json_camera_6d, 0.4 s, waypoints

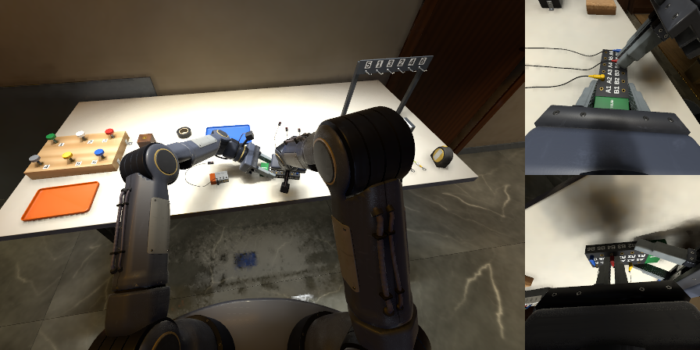R 90 -19 798, 6 18 98, -99 -9 8, 7. L 37 -23 832, 86 40 31, -12 75 -65, 55. Camera 632, 0 -65 -76
{"right": {"position": [0.090, -0.019, 0.798], "rotation": [-0.101, 0.980, -0.173, -0.993, -0.089, 0.077], "gripper": 0.007}, "left": {"position": [0.037, -0.023, 0.832], "rotation": [0.498, -0.521, -0.694, -0.118, 0.752, -0.649], "gripper": 0.055}}

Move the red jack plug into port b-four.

{"right": {"position": [0.090, -0.011, 0.805], "rotation": [-0.101, 0.978, -0.183, -0.993, -0.088, 0.075], "gripper": 0.000}, "left": {"position": [0.036, -0.014, 0.841], "rotation": [0.519, -0.513, -0.684, -0.117, 0.749, -0.652], "gripper": 0.045}}
